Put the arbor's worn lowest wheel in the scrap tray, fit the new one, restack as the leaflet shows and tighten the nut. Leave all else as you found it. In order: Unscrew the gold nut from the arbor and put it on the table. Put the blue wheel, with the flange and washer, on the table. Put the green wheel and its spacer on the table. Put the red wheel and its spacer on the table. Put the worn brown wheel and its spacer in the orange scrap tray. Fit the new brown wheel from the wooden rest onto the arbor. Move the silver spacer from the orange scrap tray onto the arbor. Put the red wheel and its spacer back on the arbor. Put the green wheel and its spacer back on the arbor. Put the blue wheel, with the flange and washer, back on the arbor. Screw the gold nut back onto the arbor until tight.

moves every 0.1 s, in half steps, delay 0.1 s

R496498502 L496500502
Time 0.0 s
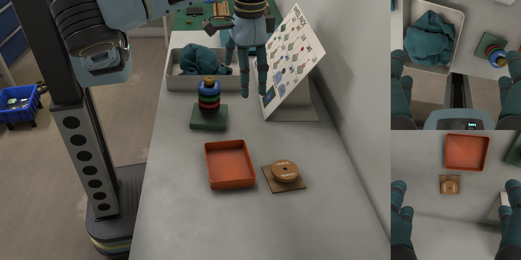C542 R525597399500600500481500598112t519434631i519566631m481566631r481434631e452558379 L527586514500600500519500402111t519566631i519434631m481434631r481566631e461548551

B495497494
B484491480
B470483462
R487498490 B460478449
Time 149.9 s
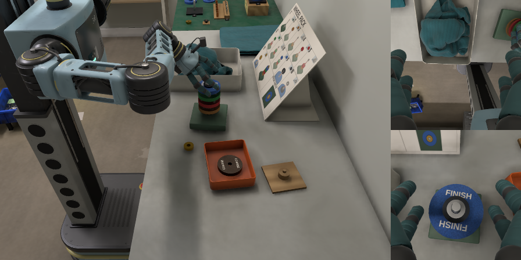C542 R509643466571571498498500400093t518446631i519555631m481552632r481448632e472599391 L510586528500600500499500400111t519566631i519434631m481434631r481566631e444552562

Rm500501500
Rm500501500
R498490499t500512500i500488500m500489500r500512500
R498474499
R493460490501498506500t500511500i500488500m500489500r500512500
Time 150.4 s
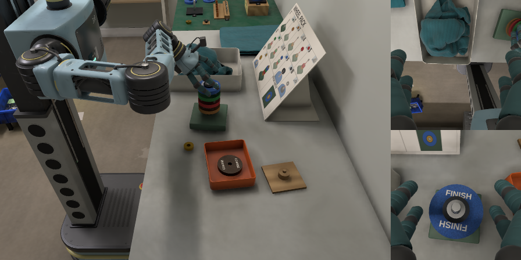C542 R509643466571571499498500400083t518451631i519550631m481550631r481450631e472598391 L510586528500600500499500400111t519566631i519434631m481434631r481566631e444552562

R485454473501496516500i500496500m500496500r500504500
R473462446500494530500t500504500i500494500m500494500r500506500
R461480419499490547500t500504500m500496500
R450506401498486562500t500504500i500495500m500496500
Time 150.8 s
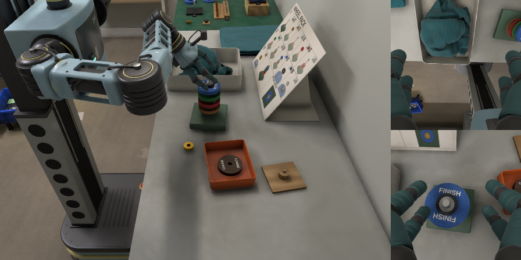C542 R506636461563578500501500400066t518459631i519542631m481542631r481459631e470595386 L510586528500600500499500400111t519566631i519434631m481434631r481566631e444552562

R448534394499486567500t500502500
R450562398496486565500t500506499i500491499m500491499r500509499
R454584409495488559500t500502500i500497500m500497500r500504500
R460602421494490551500t501500500i500501500m500499500r500499500
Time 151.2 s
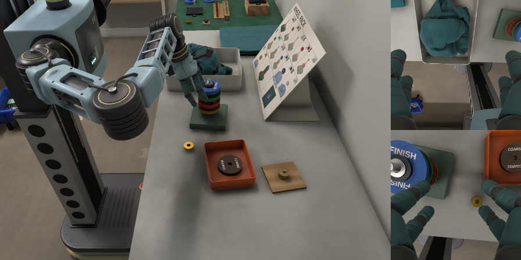C542 R497643444530595503509500400055t518464631i519535631m481536631r481465631e461598371 L510586528500600500499500400111t519566631i519434631m481434631r481566631e444552562

R466614433494492544500t500498500i500503500r500496500e468536466
R473616446496494535500r500497500
R476612459496494528500
R484596472497496518500
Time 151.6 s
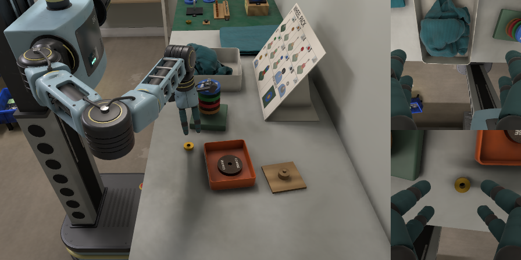C542 R492662433506600501514500401058t518463631i519537631m481537631r481463631e455604364 L510586528500600500499500400111t519566631i519434631m481434631r481566631e444552562

R491578485
R495552494
R498528499
R497510500
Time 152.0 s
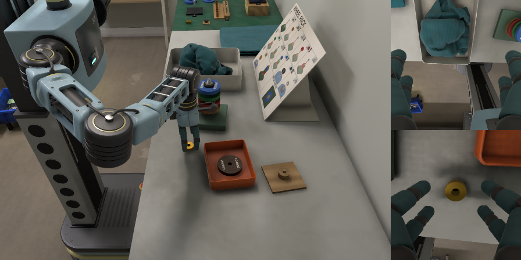C542 R490675430500600500516500401058t518463631i519537631m481537631r481463631e454610363 L510586528500600500499500400111t519566631i519434631m481434631r481566631e444552562

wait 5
R499498502
hold
hold
hold
R497510500t500506500i500494500m500494500r500506500
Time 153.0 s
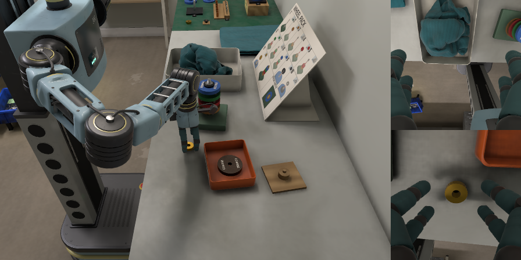C542 R490675430500600500516500401058t518463631i519537631m481537631r481463631e454610364 L510586528500600500499500400111t519566631i519434631m481434631r481566631e444552562

R496522499t500512500i500488500m500488500r500512500
R496530499t500512500i500488500m500488500r500512500
R497528500t500512500i500488500m500488500r500512500
R498520499t500512500i500488500m500487500r500512500
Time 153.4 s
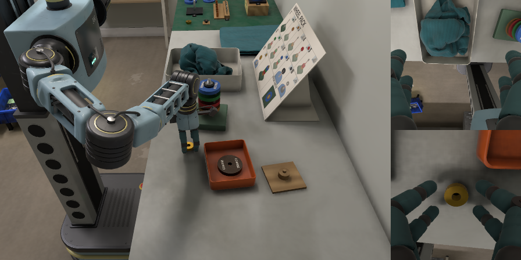C542 R490678430500600500516500401040t518472631i519529631m481528631r481471631e454611364 L510586528500600500499500400111t519566631i519434631m481434631r481566631e444552562

Rt500512500i500488500m500487500r500512500
Rt500510500i500488500m500489500r500512500
R497500500t500503499i500495499m500494498r500506499
Rt500503500i500496500m500496500r500504500
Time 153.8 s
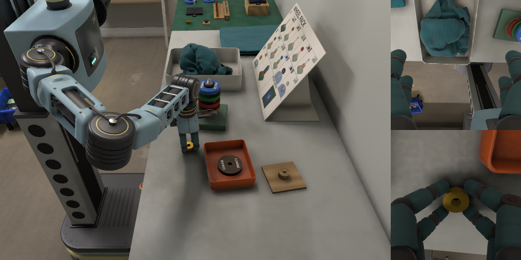C542 R490681430500600500516500401013t518486631i519516631m481515632r481484631e454612364 L510586528500600500499500400111t519566631i519434631m481434631r481566631e444552562

Rt500503499i500496498m500495498r500504498
R499486502t500506498i500492497m500490497r500508497
R499466502500498500500t500504498i500493497m500492496r500507497
R501436506500490500500t500505498i500493497m500491496r500508497
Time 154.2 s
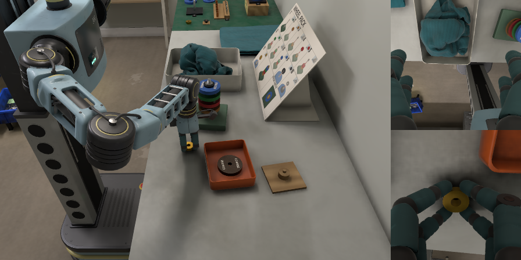C542 R490681430500600500516500401007t518489630i519512630m481512631r481488630e454612364 L510586528500600500499500400111t519566631i519434631m481434631r481566631e444552562

R505408514500476500500t500505498i500492497m500490496r500509496
R512388527500456500500t500506498i500491497m500490496r500510496
R518382542500434500500t500507497i500490496m500489495r500511495
R524388551499418502500t500508497i500488495m500487494r500512495
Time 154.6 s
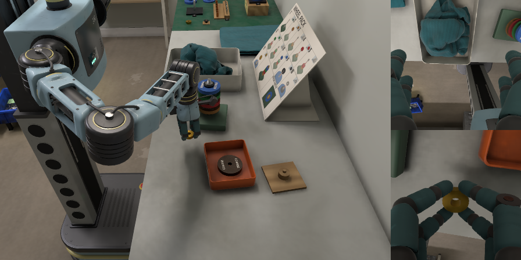C542 R491667432500600500527500404005t519489630i519511630m481510630r481489630e456607364 L510586528500600500499500400111t519566631i519434631m481434631r481566631e444552562

R526400558499408502500r500513494
R528414559499404502500e542458557
R526424561500404500500
R525434560500402500500
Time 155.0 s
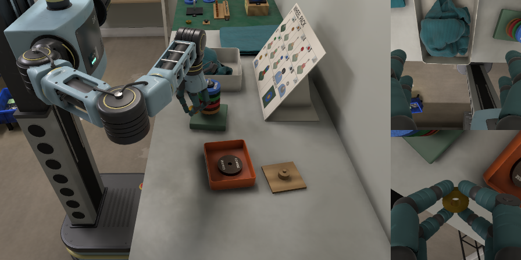C542 R496650441500600500571500429004t519490630i519510630m481509630r481489630e463601373 L510586528500600500499500400111t519566631i519434631m481434631r481566631e444552562

R526442558500402500500
R528448559501402498500
R528454559501404498500
R528460559501404498500
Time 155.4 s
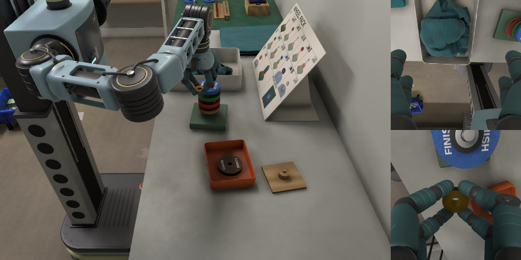C542 R500639451500600499598500480004t519490630i519510630m481509630r481490630e469596383 L510586528500600500499500400111t519566631i519434631m481434631r481566631e444552562

R526466558500404500500
R524478554500410500500
R520490546501422498500
R514506534501442498500
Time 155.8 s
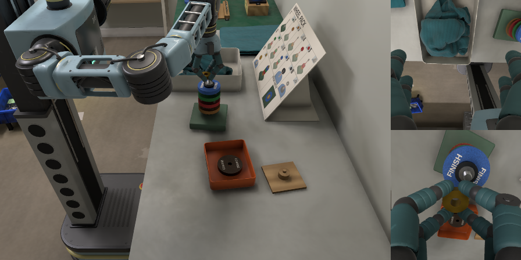C542 R505633462499600499594501535004t519490630i519510630m481509630r481490630e472593394 L510586528500600500499500400111t519566631i519434631m481434631r481566631e444552562

R508520519501464498500
R501526508501482498500
R499518502
hold
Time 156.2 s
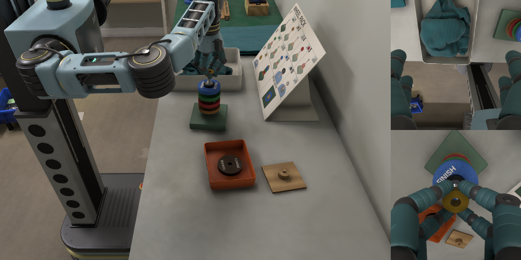C542 R508636466500600500581500559004t519490630i519510630m481509630r481490630e474594399 L510586528500600500499500400111t519566631i519434631m481434631r481566631e444552562

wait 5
R497500498
hold
Ri501488494m501488494r501512494
R497498498i501488494m501488494r501512494
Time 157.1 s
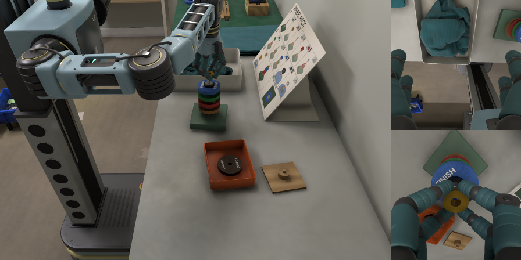C542 R508637466500600500581500559004t519490630i519510630m481509630r481490630e474595399 L510586528500600500499500400111t519566631i519434631m481434631r481566631e444552562

Ri501488494m501488494r501512495
hold
hold
R498500499t499508497i501488495m501488495r501512495
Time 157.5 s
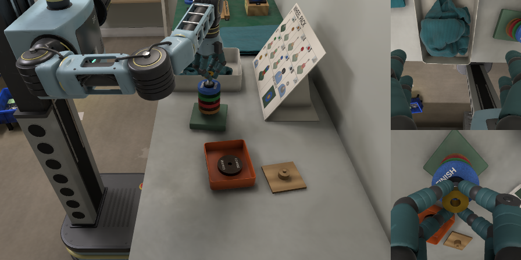C542 R508637466500600500581500559004t519490630i519510630m481509630r481489630e474595398 L510586528500600500499500400111t519566631i519434631m481434631r481566631e444552562

R498504499i501488495m501489495r501512495
R498506499i501488495m501489495r501512495
R498508499i501488495m501488495r501512495
R498508499i501488495m501488495r501512495
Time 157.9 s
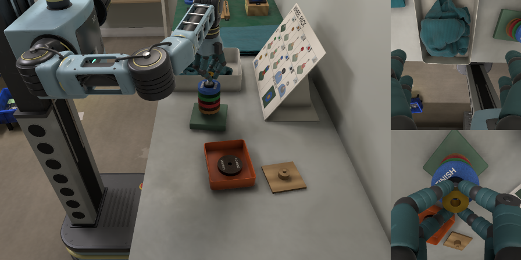C542 R508638466500600500581500559004t519490630i519510630m481509630r481489630e474595398 L510586528500600500499500400111t519566631i519434631m481434631r481566631e444552562

R497510498i501488495m501488495r501512495
R497508498i501487494m501488494r501512495
R497508498i502487494m502488494r502512495
Ri502487494m502488494r502512495
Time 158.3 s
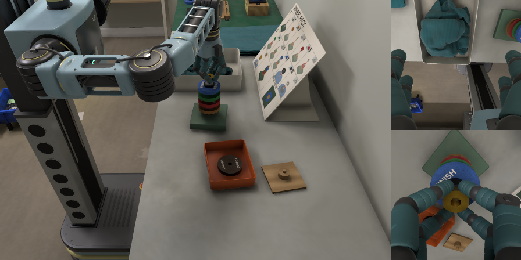C542 R508640466500600500581500559004t519490630i519511630m481509630r481490630e474596398 L510586528500600500499500400111t519566631i519434631m481434631r481566631e444552562

R497502500i502487494m502488494r502512494
Ri502488494m502488494r502512494
Ri502488494m502488494r502512494
Ri502488494m502488494r502512495
Rt499508496i502488495m502488495r502512495
R498500499500522500500t499507496i502489495m502489495r502511495
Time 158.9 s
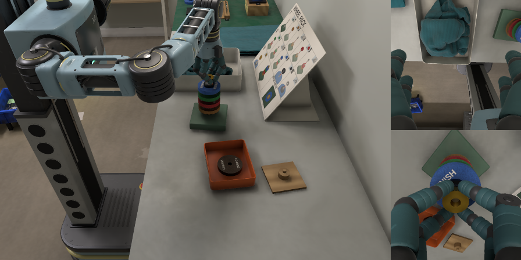C542 R508640466500600500581500559004t519490630i519510629m481509630r481489630e474596398 L510586528500600500499500400111t519566631i519434631m481434631r481566631e444552562

R498500499500564500500t499507497i502490496m502490496r502510496
R498500499500602500500t499506497i502490496m502490495r502510496
R498500499500624500500i502490496m502490495r502509496
R498500499500630500500i502491496m502490495r502509496
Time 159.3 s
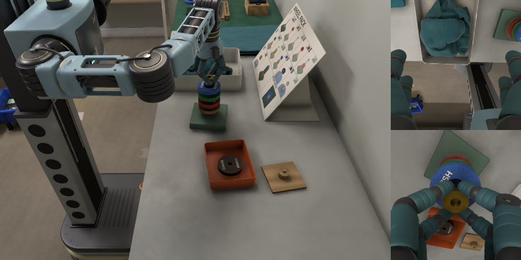C542 R508640466500600500594500533004t519490630i519510630m481509630r481489630e474596398 L510586528500600500499500400111t519566631i519434631m481434631r481566631e444552562

R498500499500632500500i502491497m502490496r502509497
R497500500500632500500i502491497m502490496r502509497
R497500500500634500500t499506498i502491497m502490496r502509497
R498500499500634500500i502491496m502490496r502509496
